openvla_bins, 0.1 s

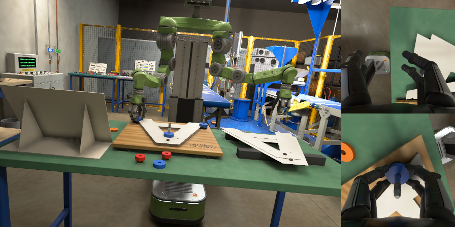R -205 28 1380, -8 97 21, 52 -14 84, 30, tips 19 -24 146, 18 23 146, -18 23 146, -18 -24 146. L 701 -8 1437, -9 97 21, -1 21 -98, 83, tips 18 16 146, 18 -83 142, -18 -83 142, -18 16 147. Base. Camera 402, 8 -97 -21

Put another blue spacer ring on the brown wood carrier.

128 128 128 128 128 128 63 128 126 128 128 130 128 128 130 128 128 125 128 119 132 118 129 128 128 169 128 128 128 128 128 128 128 128 128 128 128 128 128 128 128
